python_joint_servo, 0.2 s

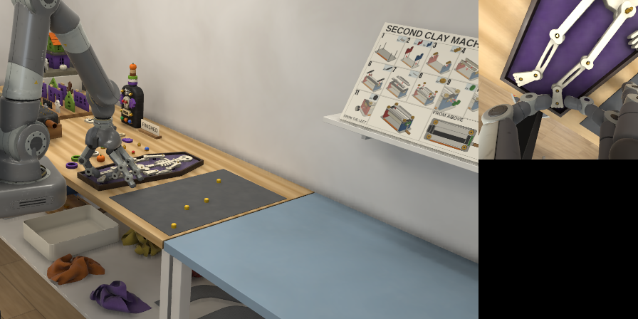R joints -25 4 1 143 -10 38 59, 339 138 27, 0 0 -100, 73 -68 0, 20, tips 0 -23 158, 30 116 164, 0 20 160, -30 113 166. Torso joints 646. Base. Camera -275 -1666 786, 50 80 -34, 86 -51 7
arm.servo_j([-0.442, 0.067, 0.017, 2.503, -0.174, 0.663, 1.037])
arm.gripper.move(0.020)
arm.move_thumb(0.000, -0.023, 0.158)
arm.move_index(0.030, 0.116, 0.164)
arm.move_middle(0.000, 0.020, 0.160)
arm.move_ring(-0.030, 0.113, 0.166)
torso.move(0.646)
base.move(0.000, 0.000, 0.000)

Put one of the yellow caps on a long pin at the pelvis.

arm.gripper.move(0.021)
arm.move_index(0.030, 0.123, 0.158)
arm.move_middle(0.000, 0.021, 0.160)
arm.move_ring(-0.030, 0.122, 0.159)
